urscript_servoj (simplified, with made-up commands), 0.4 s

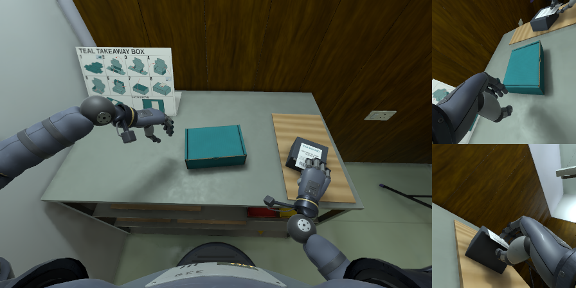R joints -28 30 -20 120 -81 -58 99, 421 -320 886, 73 -37 -58, 51 -26 82, 25, tips 15 26 124, 21 67 125, 4 66 125, -13 67 122, -27 69 109. L joints 50 59 -58 113 73 -51 -3, 509 184 953, 6 -7 -100, -65 75 -9, 29, tips 15 -25 124, 21 -69 126, 4 -69 126, -13 -70 121, -28 -72 109. Torso joints 735. Base. Head 0 54. Camera 123 0 1437, 59 0 -81, 0 -100 0
right: servoj([-0.4820, 0.5219, -0.3453, 2.0952, -1.4224, -1.0137, 1.7343])
right: rq_move(189)
right: set_thumb([0.015, 0.026, 0.124])
right: set_index([0.021, 0.067, 0.125])
right: set_middle([0.004, 0.066, 0.125])
right: set_ring([-0.013, 0.067, 0.122])
right: set_little([-0.027, 0.069, 0.109])
left: servoj([0.8670, 1.0378, -1.0174, 1.9660, 1.2659, -0.8929, -0.0474])
left: rq_move(177)
left: set_thumb([0.015, -0.025, 0.124])
left: set_index([0.021, -0.069, 0.126])
left: set_middle([0.004, -0.069, 0.126])
left: set_ring([-0.013, -0.070, 0.121])
left: set_little([-0.028, -0.072, 0.109])
set_torso([0.735])
set_base([0.000, 0.000, 0.0000])
set_head([0.0000, 0.9430])

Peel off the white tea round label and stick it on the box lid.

right: rq_move(223)
right: set_thumb([0.015, 0.031, 0.124])
right: set_index([0.021, 0.058, 0.125])
right: set_middle([0.004, 0.057, 0.125])
right: set_ring([-0.013, 0.058, 0.122])
right: set_little([-0.027, 0.060, 0.109])
left: rq_move(176)
left: set_thumb([0.015, -0.024, 0.124])
